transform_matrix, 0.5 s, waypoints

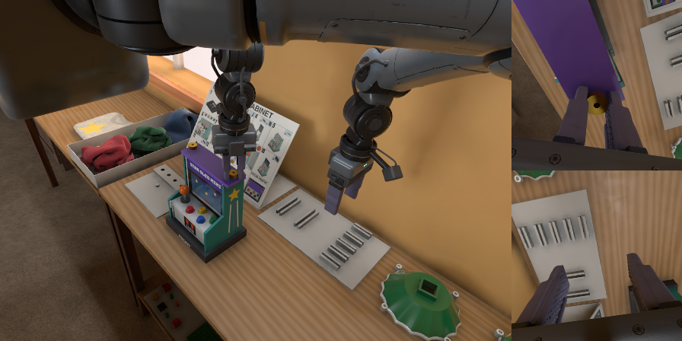R 403 -309 261, 0 0 -100, -100 0 0, 68. L 293 -72 251, 0 0 -100, 84 -54 0, 23. Base. Camera -122 -534 728, 58 55 -60, 71 -70 6
right matrix: -0.001 -1.000 0.003 0.403 -1.000 0.001 0.002 -0.309 -0.002 -0.003 -1.000 0.261; gripper: 0.068
left matrix: 0.542 0.840 0.000 0.293 0.840 -0.542 -0.003 -0.072 -0.003 0.002 -1.000 0.251; gripper: 0.023
base: 0.000 0.000 0.000

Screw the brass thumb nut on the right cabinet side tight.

right matrix: -0.001 -1.000 0.003 0.404 -1.000 0.001 0.004 -0.309 -0.004 -0.003 -1.000 0.262
left matrix: 0.991 -0.132 -0.003 0.293 -0.132 -0.991 0.001 -0.072 -0.003 0.000 -1.000 0.252; gripper: 0.018
